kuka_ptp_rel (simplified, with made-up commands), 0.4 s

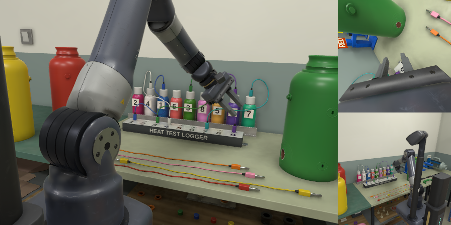R joints 10 35 83 -54 49 -30, 577 -233 178, 25 -67 -70, -70 37 -61, 36. Torso joints 432. Base. Camera -308 -289 375, 92 31 -25, 32 -95 2

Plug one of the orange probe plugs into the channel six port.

PTP_REL {A1 -0.76, A2 2.59, A3 8.96, A4 -12.18, A5 3.29, A6 -6.98}
